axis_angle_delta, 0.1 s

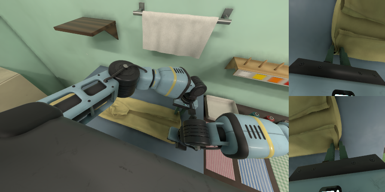R 345 -74 15, 12 7 -99, 2 -100 -7, 14. L 503 -67 15, -12 6 -99, -2 100 7, 19. Base. Head 20 52. Camera 175 26 525, 58 21 -78, 35 -94 0

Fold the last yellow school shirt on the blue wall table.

right position: 0.0 0.5 -0.2; rotation: -0.96 0.11 -0.25 0.1; gripper: 0.7
left position: 0.0 0.5 -0.2; rotation: 0.54 0.79 0.30 0.2; gripper: 0.9
base: 0.0 0.0 0.0
head: -0.1 -0.1
